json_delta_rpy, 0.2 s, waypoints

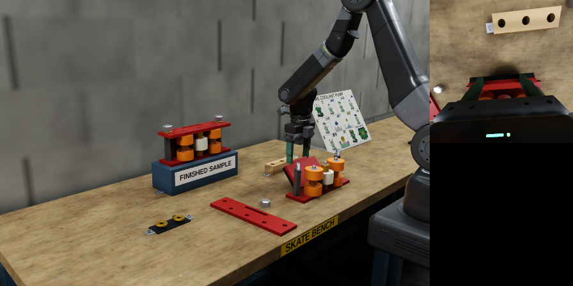R 524 -52 93, 2 0 -100, 0 -100 0, 80. Base. Camera -263 1031 504, 72 -64 -26, -67 -74 -1

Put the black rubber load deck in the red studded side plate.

{"arm": {"position": {"x": -15.4, "y": -0.2, "z": 5.5}, "rotation": {"roll": 0.1, "pitch": 0.8, "yaw": -0.1}, "grip": 0.63}, "base": {"forward": 0.0, "left": 0.1, "turn_left": 0.0}}
